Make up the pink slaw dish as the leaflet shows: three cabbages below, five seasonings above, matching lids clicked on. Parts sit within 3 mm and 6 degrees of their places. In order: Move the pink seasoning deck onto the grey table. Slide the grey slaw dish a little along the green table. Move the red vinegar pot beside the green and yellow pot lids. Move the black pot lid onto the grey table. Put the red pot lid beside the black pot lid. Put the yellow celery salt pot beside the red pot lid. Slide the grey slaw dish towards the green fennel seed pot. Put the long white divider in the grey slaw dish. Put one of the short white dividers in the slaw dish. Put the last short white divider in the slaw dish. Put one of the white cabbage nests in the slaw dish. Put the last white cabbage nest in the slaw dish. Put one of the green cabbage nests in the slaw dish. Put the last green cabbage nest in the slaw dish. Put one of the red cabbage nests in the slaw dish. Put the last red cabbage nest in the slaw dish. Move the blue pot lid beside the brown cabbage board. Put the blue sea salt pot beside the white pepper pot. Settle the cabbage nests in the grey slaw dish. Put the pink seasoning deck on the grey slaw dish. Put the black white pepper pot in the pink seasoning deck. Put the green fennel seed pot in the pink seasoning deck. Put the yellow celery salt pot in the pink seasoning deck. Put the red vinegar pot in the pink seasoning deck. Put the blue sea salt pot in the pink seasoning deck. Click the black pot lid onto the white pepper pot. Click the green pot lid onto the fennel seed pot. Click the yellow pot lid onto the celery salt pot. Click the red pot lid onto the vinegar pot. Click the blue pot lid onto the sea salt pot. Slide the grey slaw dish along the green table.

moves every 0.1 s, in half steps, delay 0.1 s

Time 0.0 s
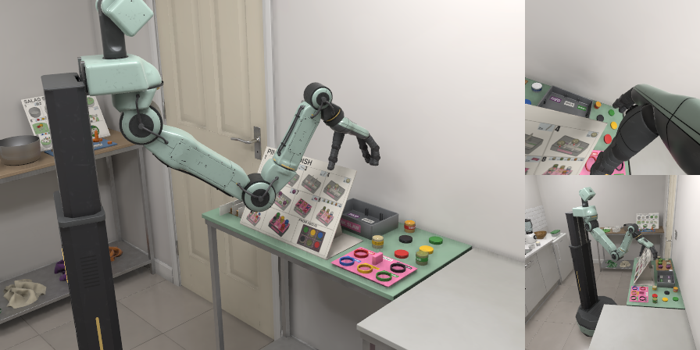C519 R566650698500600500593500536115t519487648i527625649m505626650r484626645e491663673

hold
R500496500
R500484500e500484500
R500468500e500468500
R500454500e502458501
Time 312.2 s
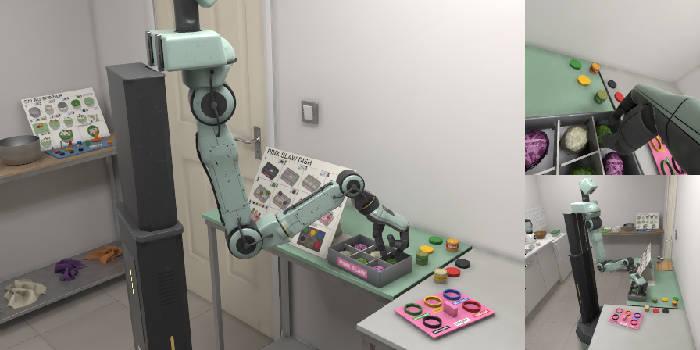C519 R591708653502600501600498494010t520535649i521577651m508552590r487548580e481683636

R500518500
R500508500
R504504498
R506504499
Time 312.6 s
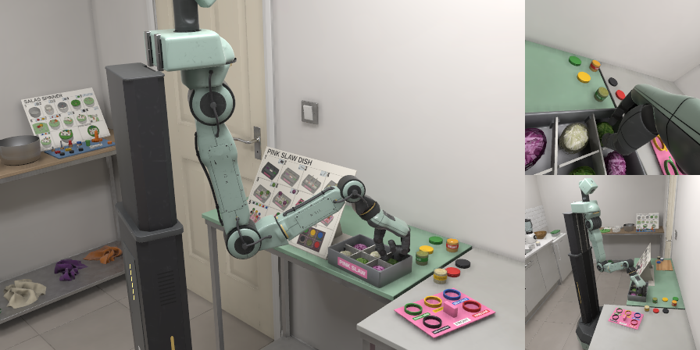C519 R591710652502600500600498494010t520536649i521577651m508552590r487548580e480683636

R506504502t499500500
R506504502
R506504499
R506504499t500501499
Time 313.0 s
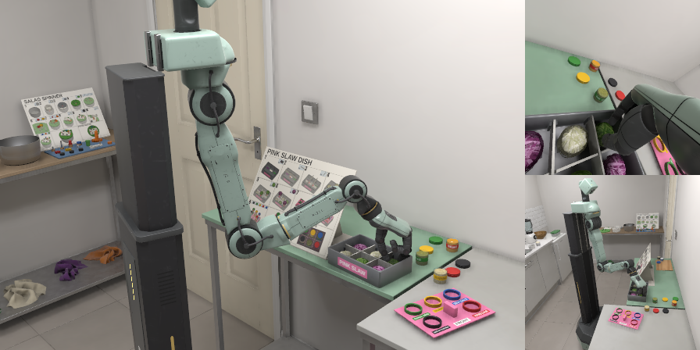C519 R593711652502600500600498494010t519535649i521577651m508552590r487548580e481683636

R506502499
R504496501
R502486501
R502466501
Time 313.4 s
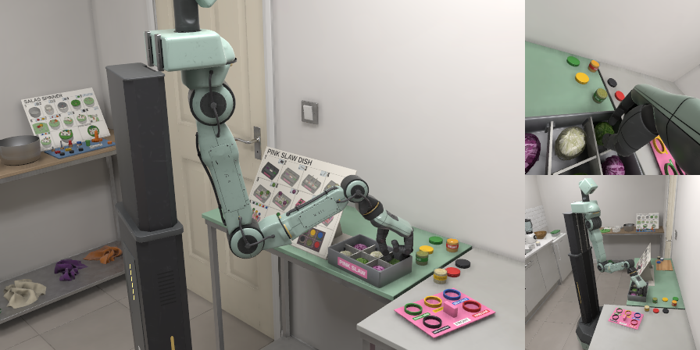C519 R593710652502600500600498494010t519536648i521577651m508552590r487548580e482683636

R502450501499496502500
R506454499499486509500t500500501
R511466498500476514500
R517478497499472516500
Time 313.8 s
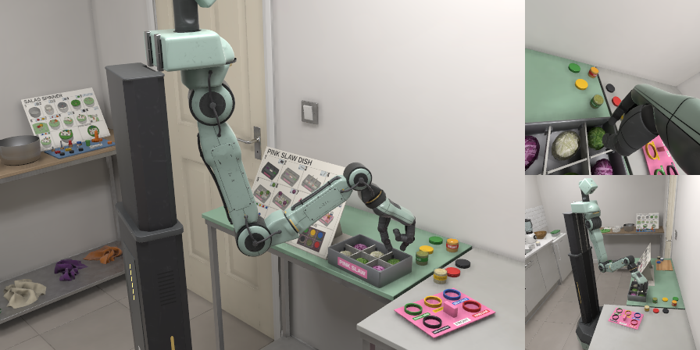C519 R594701652498600500600502501010t519536649i521576651m508552590r487548580e487682637

R517484497499472516500
R511486498499478512500
R506490499499484509500
R503496499
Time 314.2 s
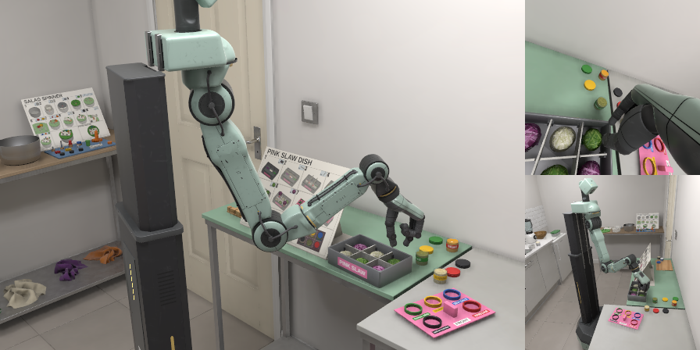C519 R597697651488599497597512520010t519536649i521576651m508552590r487548580e499678636

R503498499501498503500
hold
hold
hold
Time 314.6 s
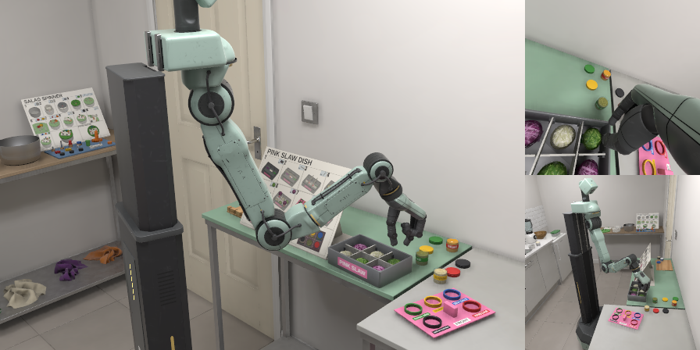C519 R597697651486599497596514522010t519536649i521576651m508552590r487548580e502677636

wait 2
Rt500498500i500503500
Rt500488502i500515502m499501513
Rt500472503i504528503m498511537
Rt500461500i508534501m497544555
Rt501468498i507528498m500568544
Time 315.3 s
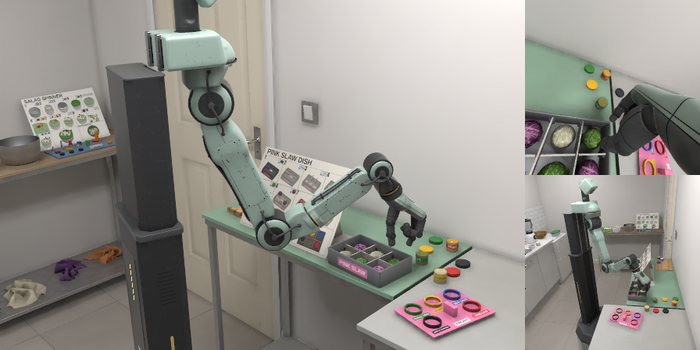C519 R597697651486599497596514522030t519524651i521592653m507553606r487548580e502677636

Rt500477496i506521496m502560521
Rm503531503
Rm502511499
hold
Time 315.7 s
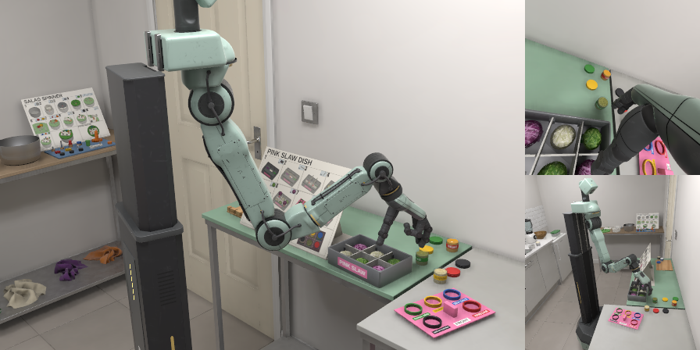C519 R597697651486599497596514522115t519489648i530623650m508622650r487548580e502677636

hold
Rm500501500
Rt500505501i500497501m500499500
R504500483501498498500t500509501i500493501m500496500
R512502462504496498500t500511501i500490501m500492500
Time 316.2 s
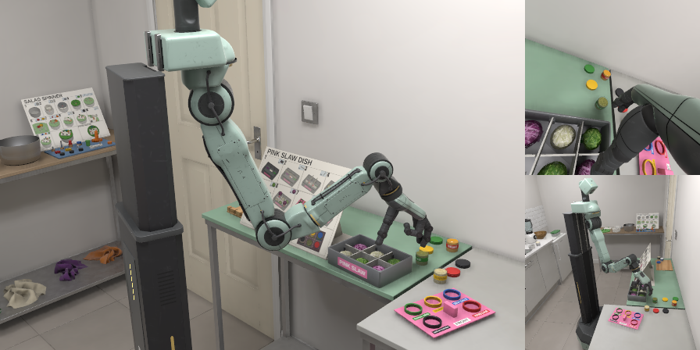C519 R597697651486599497596514522115t519488648i530625649m508625650r487548580e502677636

R521502434508492498500t500511500i500490500m500490500
R528502410509490497500t500510500i500491500m500489500
R532504401511490495500t500510500i500490500m500489500
R533504399512490496500t500511500i500490500m500489500
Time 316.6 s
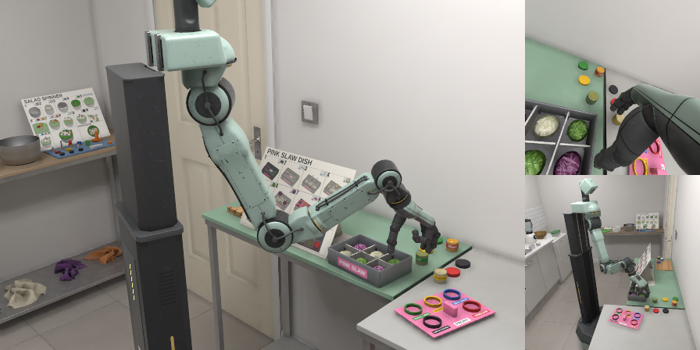C519 R601697637488599501595511528092t519502649i530611650m508614650r487548580e504676630

R532504401512490496500t500511500i500490500m500489500
R532504401511490495500t500511500i500490500m500490500
R531504398509490494500t500510500i501490500m500490500
R531502398511490495500t500509500i501489500m500489500
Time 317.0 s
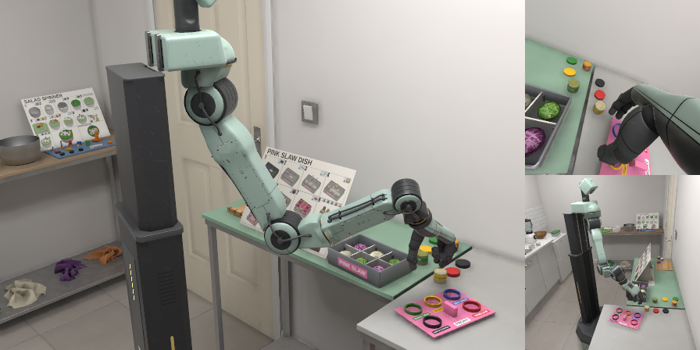C519 R608698615490599510593505537065t519515649i530599650m508600650r487548580e511672618

R532504401511490495500t500509500i500489500m500489500
R531504402511492495500t500509500i500489500m500489500
R525502420508494496500t500509500i500494500m500490500
R518500445504494498500t500502500i500495500m500495500
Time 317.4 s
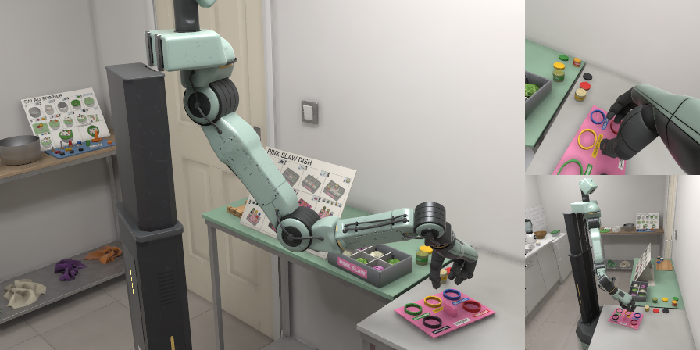C519 R615699593493598518589498545040t519527649i531585650m508587650r487548580e520663604

R509500470501496498500t500503500m500496500
R502500489t500503499i500496499m500498499r500500499
Rt500499500i500499500m500499500r500501500
Rt500501500r500501500
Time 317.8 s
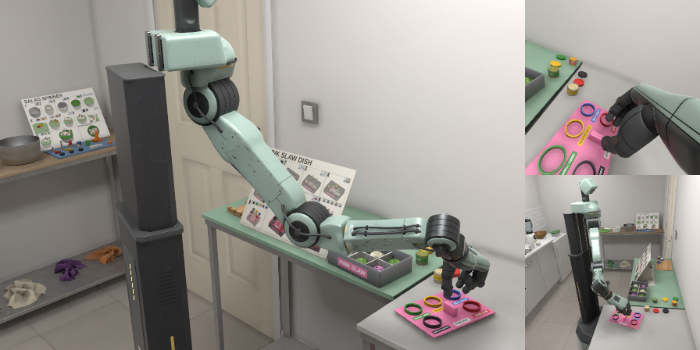C519 R618700585493598520588496547029t519532649i531580650m508580650r487548580e524657598

Ri500501500r500500501
hold
Rr500499500
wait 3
R497518508
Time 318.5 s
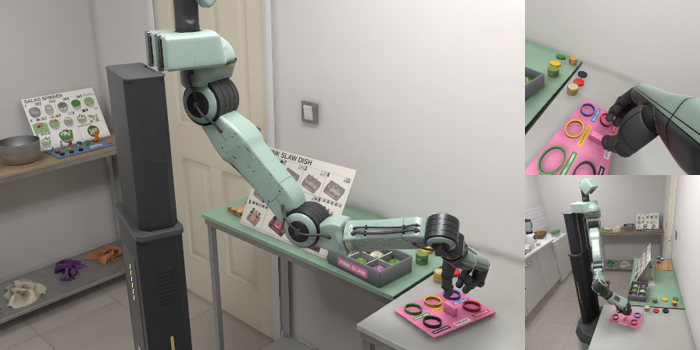C519 R618700585494598520588496547028t519533649i531580650m508580650r487548580e524657598

R493538517
R491550516
R494550513
R495544507
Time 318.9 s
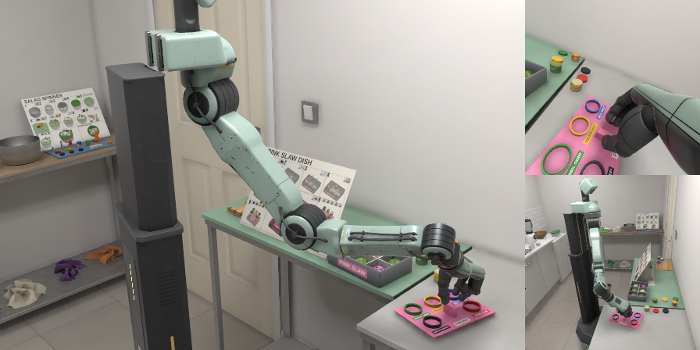C519 R616708588493598520588496547028t519533649i531580650m508580650r487548580e522660600

R498536503
R499522502
R500506500
hold
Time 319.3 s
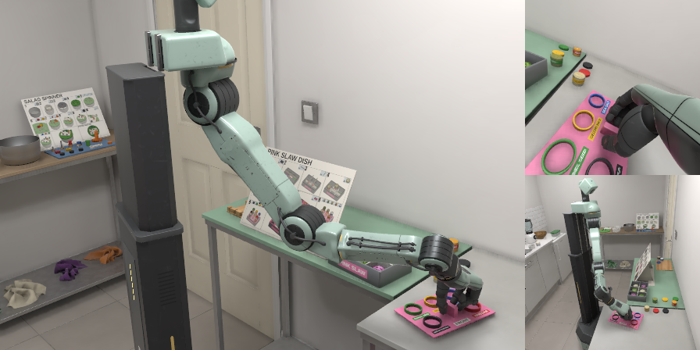C519 R616715589493598520588496547028t519533649i531580650m508580650r487548580e521661601

hold
Rt500502500i500498500m500498500
Rt500505500i500495500m500495500
Rm500495500
Rt500504500i500495500m500495500
Rt500504500i500495500m500495500
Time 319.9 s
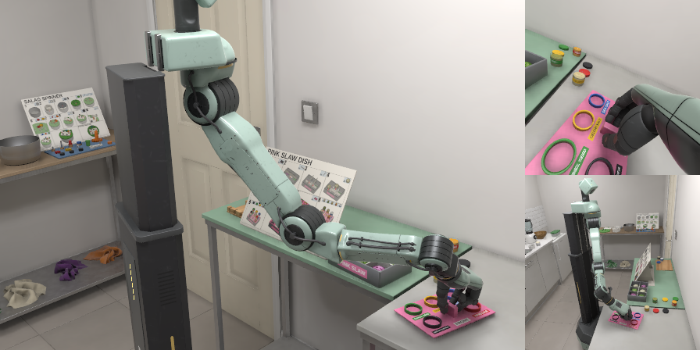C519 R616715588494598520588496547020t519537649i531576650m508576650r487548580e521661601

Rt500504500i500495500m500495500
Rt500504500i500495500m500495500
Rt500499500i500494500m500494500
Rt500504499i499497499m500498499
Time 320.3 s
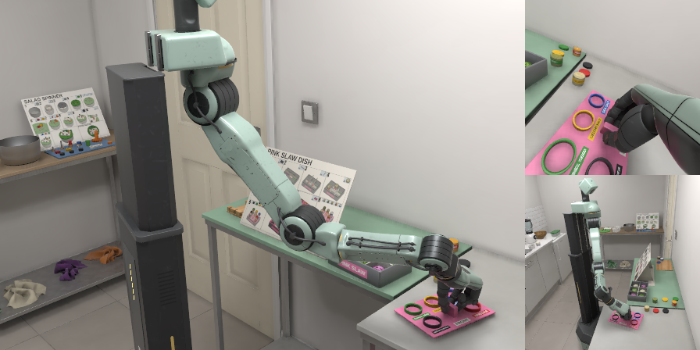C519 R616714588494598520588496547012t520540649i531571650m508571650r487548580e521661601

Rt501515495i498494497m499494496r500501497
Rt503526491i498491496m499492495r500500496
Rt503526490i498489496m499490495
R500496500t503525491m499489495r500500497
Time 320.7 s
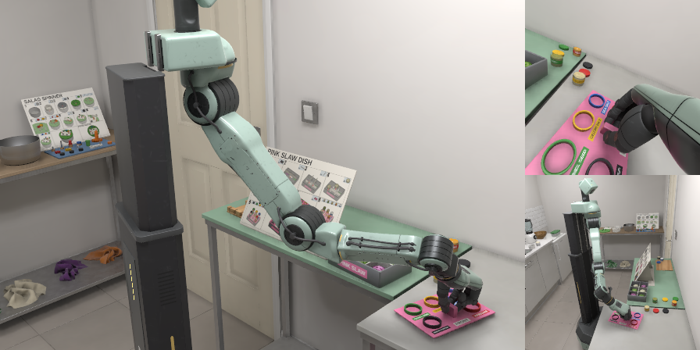C519 R616715588493598520588496547009t519541648i530569650m508569649r487549577e521661601

R500474500r500500497
R498450503500502500500i498488495r500500497
R492426512500508500500r500500497
R485414521500512500500r500501497
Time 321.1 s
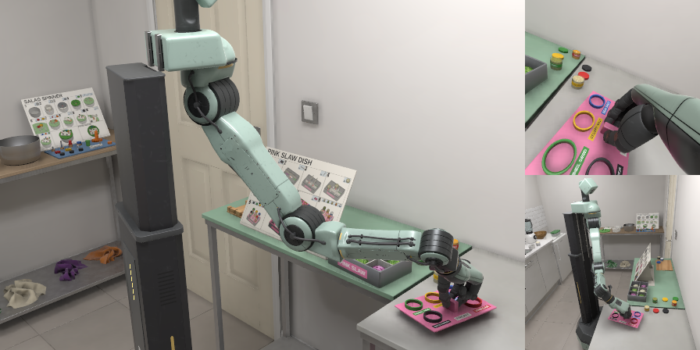C519 R616709589494598520588496547008t519542648i531569650m508569649r487548574e521661601

R478428536500520500500
R469456549502528501500r500501497
R463480557502532501500
R459494559502534501500
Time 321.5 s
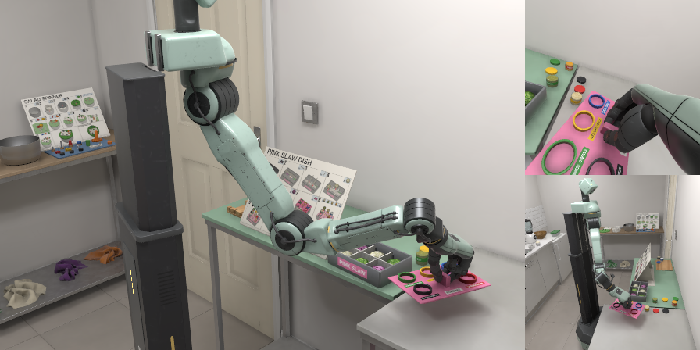C519 R611694596497598520595496532008t519542648i531569650m508569649r487549570e513668608

R458502561502534501500r500502498
R458502561502534501500
R460504562502534501500
R460504562500534500500
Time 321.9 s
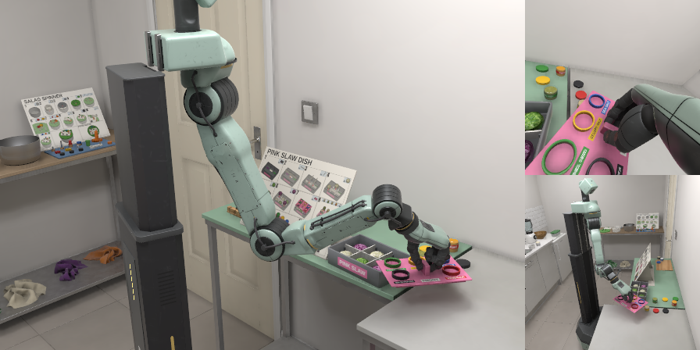C519 R601694611503598521600496502008t519542648i531569650m508569649r487551567e495679623

R458504561499536502500
R458504561502536501500
R460504562502534501500
R460502562500534500500
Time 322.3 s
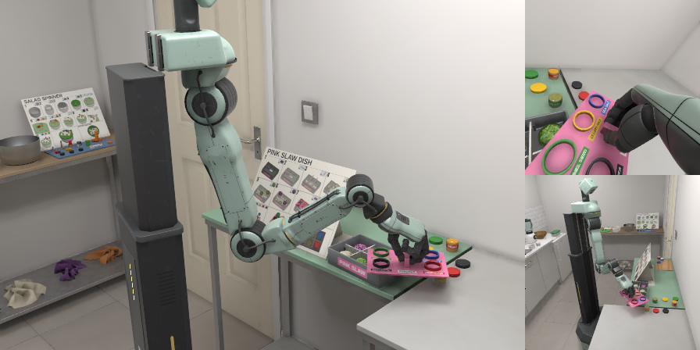C519 R594695623508598519597496477008t519542648i531569650m508569649r487552567e484682630

R460502562500534500500
R460504562502536501500
R460504562502536501500
R458504561502534501500
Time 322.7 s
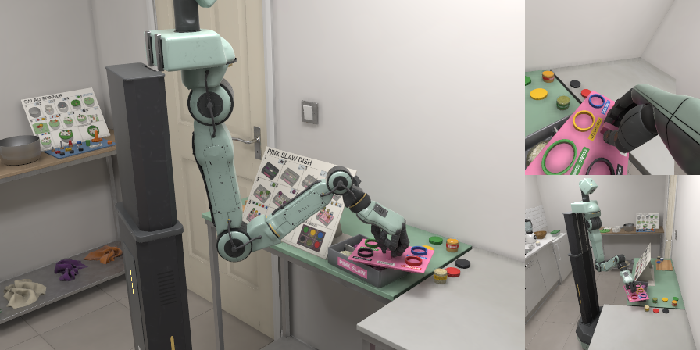C519 R585696637514598516587496451008t519542648i531569650m508569649r487552567e474684634

R458504561502534501500
R460504562501536503500
R464504556501532503500
R472504544502524501500
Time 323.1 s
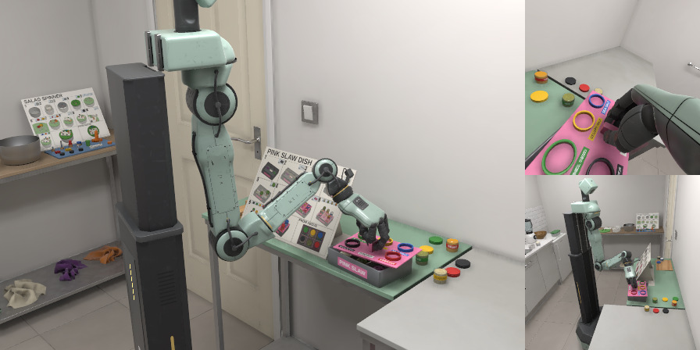C519 R576697651518598512570495429008t519542648i531569650m508569649r487552567e470684636

R484502528502514501500
R495500511
R501500503501500503500
hold
